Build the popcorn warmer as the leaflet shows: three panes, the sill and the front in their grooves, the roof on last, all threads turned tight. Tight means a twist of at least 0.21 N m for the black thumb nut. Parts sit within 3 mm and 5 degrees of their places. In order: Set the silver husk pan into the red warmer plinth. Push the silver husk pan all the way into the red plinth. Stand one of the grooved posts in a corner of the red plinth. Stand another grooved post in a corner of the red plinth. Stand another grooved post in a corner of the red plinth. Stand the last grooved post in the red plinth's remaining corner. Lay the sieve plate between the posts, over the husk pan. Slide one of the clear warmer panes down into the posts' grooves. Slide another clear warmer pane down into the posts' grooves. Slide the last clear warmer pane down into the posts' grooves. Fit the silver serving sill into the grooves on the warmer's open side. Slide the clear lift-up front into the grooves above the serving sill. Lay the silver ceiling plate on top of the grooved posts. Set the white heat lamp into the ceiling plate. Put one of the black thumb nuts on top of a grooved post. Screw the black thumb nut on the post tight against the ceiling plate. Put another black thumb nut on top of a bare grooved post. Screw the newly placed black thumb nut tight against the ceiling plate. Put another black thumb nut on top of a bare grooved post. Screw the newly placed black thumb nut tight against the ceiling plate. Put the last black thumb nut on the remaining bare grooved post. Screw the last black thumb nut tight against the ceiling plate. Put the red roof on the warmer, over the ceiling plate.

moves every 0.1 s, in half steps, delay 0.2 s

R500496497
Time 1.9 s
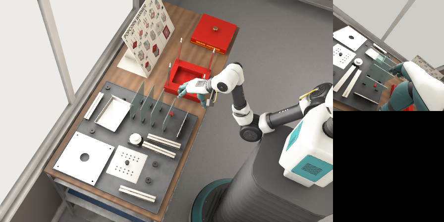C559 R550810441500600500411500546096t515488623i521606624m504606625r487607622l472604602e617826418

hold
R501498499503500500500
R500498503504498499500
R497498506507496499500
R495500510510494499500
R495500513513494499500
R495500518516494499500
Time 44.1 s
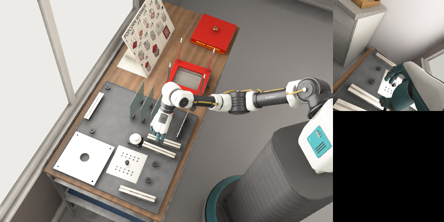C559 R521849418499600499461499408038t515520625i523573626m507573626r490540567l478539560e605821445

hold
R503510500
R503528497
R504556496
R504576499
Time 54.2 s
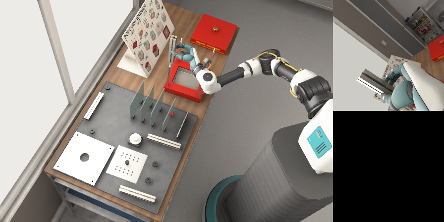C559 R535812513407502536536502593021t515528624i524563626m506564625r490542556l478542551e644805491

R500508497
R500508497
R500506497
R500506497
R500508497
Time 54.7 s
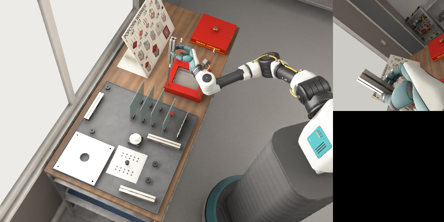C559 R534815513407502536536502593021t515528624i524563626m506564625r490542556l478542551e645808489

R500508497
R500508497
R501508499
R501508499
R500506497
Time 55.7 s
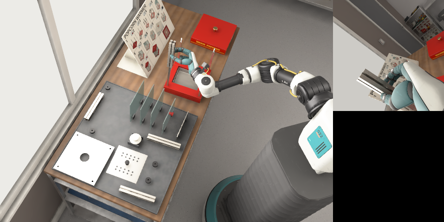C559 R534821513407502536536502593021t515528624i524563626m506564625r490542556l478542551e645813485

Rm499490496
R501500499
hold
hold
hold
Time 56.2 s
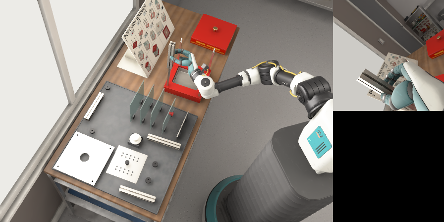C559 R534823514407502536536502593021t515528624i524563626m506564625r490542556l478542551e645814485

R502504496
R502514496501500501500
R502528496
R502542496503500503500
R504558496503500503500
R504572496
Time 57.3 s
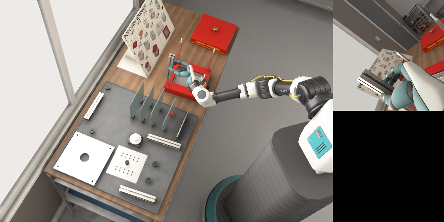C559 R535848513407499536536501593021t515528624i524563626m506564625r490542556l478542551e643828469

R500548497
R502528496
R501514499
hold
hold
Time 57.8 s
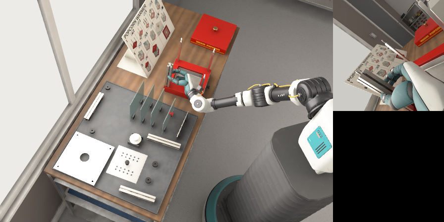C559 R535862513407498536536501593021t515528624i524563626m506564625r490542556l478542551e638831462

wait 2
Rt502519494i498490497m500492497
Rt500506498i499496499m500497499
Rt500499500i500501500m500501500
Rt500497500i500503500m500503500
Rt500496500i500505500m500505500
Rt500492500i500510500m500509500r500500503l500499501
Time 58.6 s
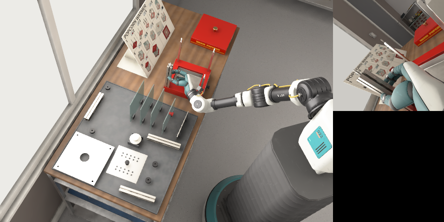C559 R535863513407499536536501593024t515526624i523565626m506565625r490542556l478542551e638831462

Rt500494500i500507500m500507500r500499504l501498505
Rt500497500m500504500r500498507l500499504
Rl500499503
Rr500501503l500500502
Rr500500502
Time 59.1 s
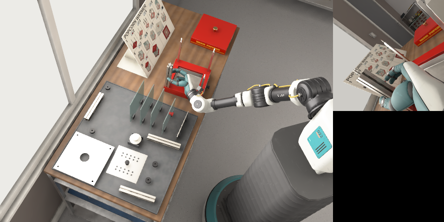C559 R535863513407499536536501593039t515520624i523574626m506574625r490541562l478540555e638831462

Rr500500502l501500502
Rr500499502
Rl500500502
hold
Rl500500501
R500492497
R500482497
R501466499
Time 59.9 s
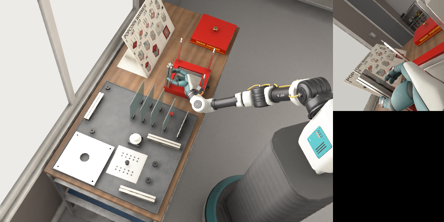C559 R535863513407499536536501593039t515520624i523574626m506574625r490540566l478540559e638831462

R501440499
R501416499
R500398497499502501500
R500394492494502505500
R498406480486504511500
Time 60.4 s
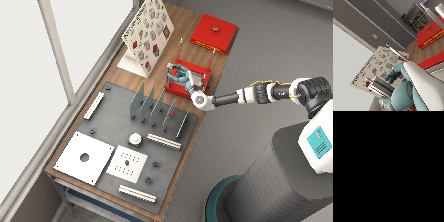C559 R535849513407499536536501593039t515520624i523574626m506574625r490540566l478540559e644827471

R497422470477508516500
R497446462468512522500
R496460455460516527500
R494470450458516528500
R494470450457516530500
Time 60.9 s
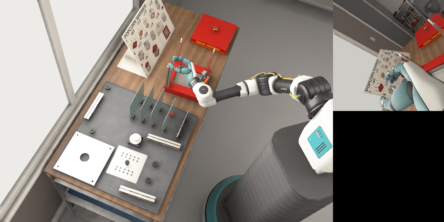C559 R535829507410495543540525588039t515520624i523574626m506574625r490540566l478540559e643825473

R494472450457516530500
R494472450457518530500
R496476449455518528500
R496480449455518528500
R496488449455518526500
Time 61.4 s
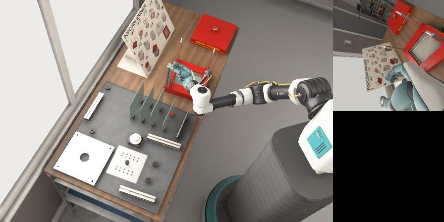C559 R534823495420492559539567563039t515520624i523574626m506574625r490540566l478540559e633830461

R496492452458518523500
R498496469473512515500
R499496487
R501496499
R503496500500500500500
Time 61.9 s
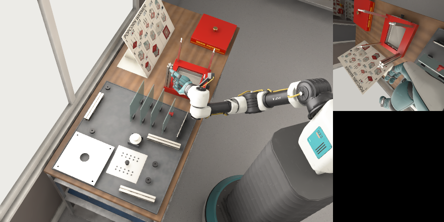C559 R533821485430499571531589532039t515520624i523574626m506574625r490540566l478540559e626831453

hold
R500496486490504504500
R497496467471512513500
R496498452458518520500
R494498447453522523500
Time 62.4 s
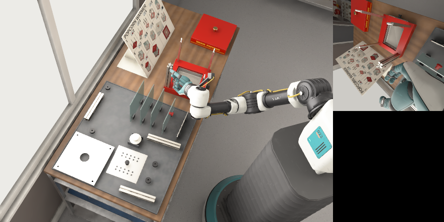C559 R533821484431502572530592526039t515520624i523574626m506574625r490540566l478540559e624831451

R496500449454522521500
R497504450453522520500
R497512450451522518500
R497518450450522514500
R497522450450520511500
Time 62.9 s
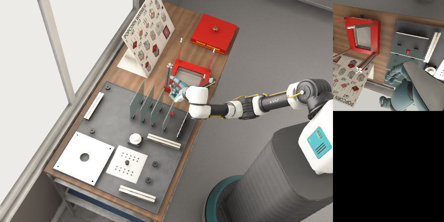C559 R532823471444522580511598481039t515520624i523574626m506574625r490540566l478540559e616829444

R497524450452520510500
R497528450449522510500
R497530450449522510500
R497534450450522508500
R499540452450520506500
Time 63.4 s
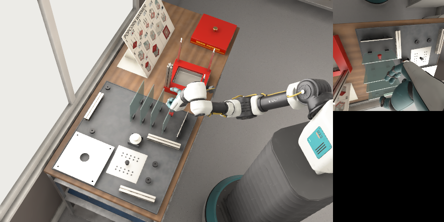C559 R531832458456552573494579440039t515520624i523574626m506574625r490540566l478540559e615828446

R499548452448518503500
R497556450446516498500
R496564452446516496500
R496568452445516494500
R497572453446516496500
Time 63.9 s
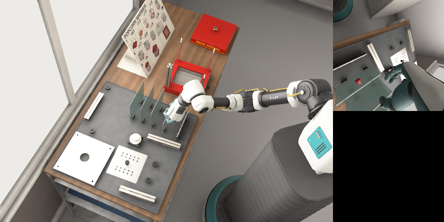C559 R530846444466580549479545413039t515520624i523574626m506574625r490540566l478540559e619827454

R499578455449514496500
R498580463458512496500
R498578472468508498500
R501566483479504498500
R500550492489502500500
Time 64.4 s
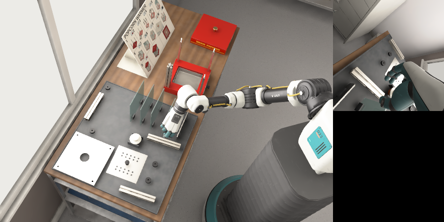C559 R529866432475596515469506405039t515520624i523574626m506574625r490540566l478540559e624828457

R502528496
hold
R503500500
hold
hold
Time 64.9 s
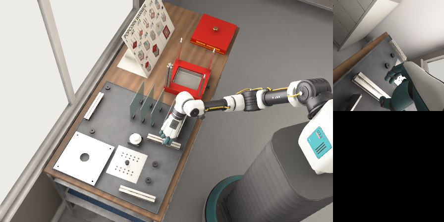C559 R529876430476597508467499405039t515520624i523574626m506574625r490540566l478540559e625830455

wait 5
R503502500
R503512500
R501524499
R499534499501502501500
R500540500
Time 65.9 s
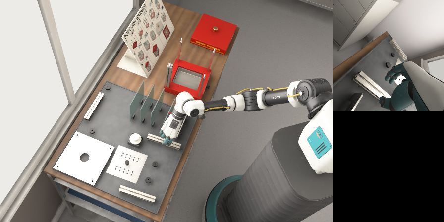C559 R530878430476597508467500405039t515520624i523574626m506574625r490540566l478540559e626830454

R501538499
R501528499
R501516499
R501506499
hold
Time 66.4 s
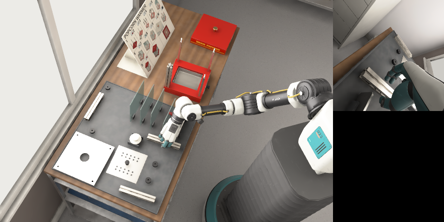C559 R529888430476597509466500406039t515520624i523574626m506574625r490540566l478540559e625831451

hold
Rt500505500i500494500m500495500
hold
Ri500494500m500495500
Rt500504500i500493500m500495500
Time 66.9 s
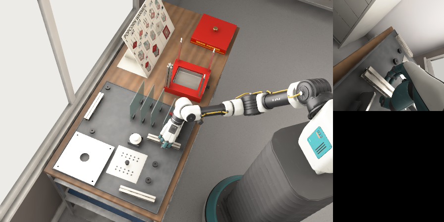C559 R529889430475597509466500406032t515523624i523569626m506570625r490540566l478540559e625831451

Rt500504500i500494500m500495500
Rt500504500i500498499m500495500
Rt500499500m500495500
R503498500t500505499i500494499m500497499
Rt501515496i499489498m500494497r500500498l501500498
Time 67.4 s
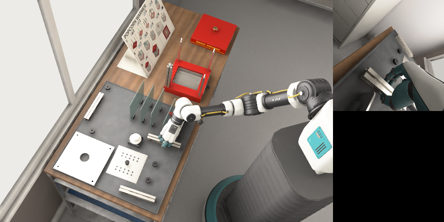C559 R529889430475597509466500406024t515526625i523565625m506565626r490540566l478540559e625831451

Rt502525492i498486496m500490495r500500497
R501496499t503526491i498487495m500489495l501501497
R501486499i498486495m499489495r500500497
R501472499r500500497l500500498
R501452499l500500498
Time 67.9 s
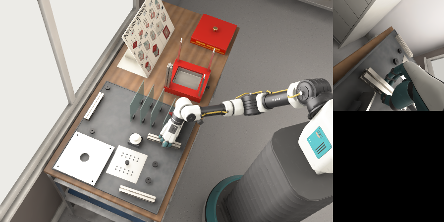C559 R529888431476597509466500406021t515528624i524563625m507564625r490540563l479540556e625831451

R503440497r500500497l500500498
R503444497
R503462497r500501497l500501498
R501480499
hold
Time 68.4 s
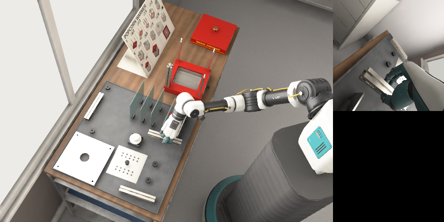C559 R530877430475597509466500406021t515528624i524563625m506564625r490540559l478541553e626830455

Ri498485495r500501498l500501498
hold
hold
R500484497497502497500r499502499
R500468494490508493500
R497442491481514488500
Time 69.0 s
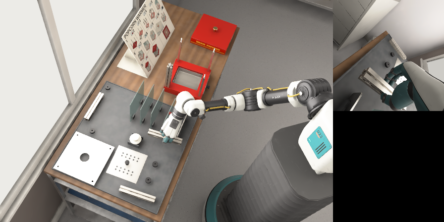C559 R529876430476597508466500406021t515528624i524563626m506564625r490542556l478542551e625829456

R498422489472518482500
R493402487465524478500
R495396486461528473500
R495392486458528470500
R496390484458528470500
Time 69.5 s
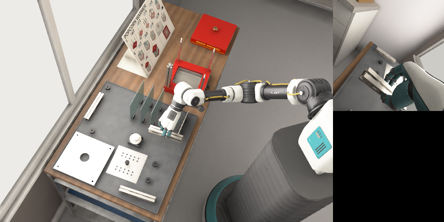C559 R528856427493599485448484416021t515528624i524563626m506564625r489543555l478542551e621822465

R496390484458530473500
R498392486458530473500
R498394486458528470500
R498396486460528472500
R498402486463526475500
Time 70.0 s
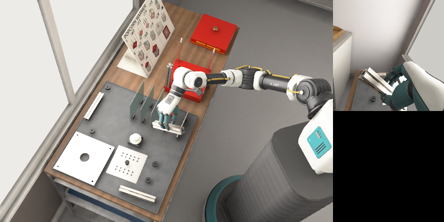C559 R528828422508586450423473442021t515528624i524563626m506563625r489543555l478542551e618810476

R499416487467522479500
R499438490474518484500
R502460493485512490500
R502480496
R502490496499502499500
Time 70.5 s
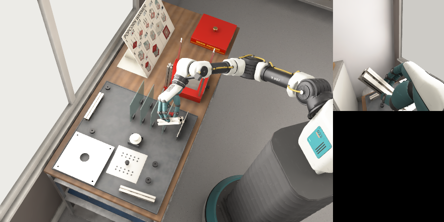C559 R527808419510568427410476464021t515528624i524563626m506563625r489543555l478542551e619802483

R502496496499500499500
hold
R501498499
B500498498
B502493493
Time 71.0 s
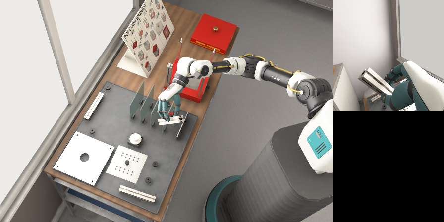C559 R527808419511567427409476465021t515528624i524563626m506563625r489543555l478542551e619802483

B503485485
B504476477
B505468469
Rt504525491i497484494m500490496 B506463463
B507457457
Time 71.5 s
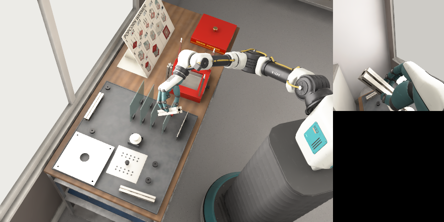C559 R526808437506567426407476471021t515528624i524563626m506563625r489543555l478542551e622801496

B508452452
B508449450
B508447448
B508447447
B508447447
